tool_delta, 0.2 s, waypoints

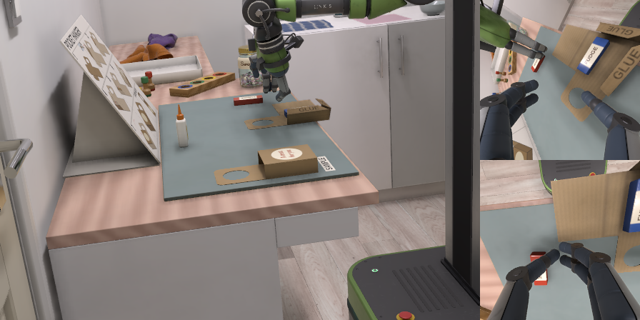R 38 428 1839, 0 100 0, 12 0 -99, 0, tips 0 -9 146, 12 7 147, -12 6 147. L 36 380 1662, -10 68 72, 48 67 -57, 66, tips 0 42 145, 12 -41 147, -12 -41 146. Base. Camera 489, -3 32 95, 100 10 0

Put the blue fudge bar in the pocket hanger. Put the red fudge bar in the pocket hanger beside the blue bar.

R498499500500500500533t500479500i500521500m500521500 L495500499505498495501t500499500i500500500m500500500 B500500500
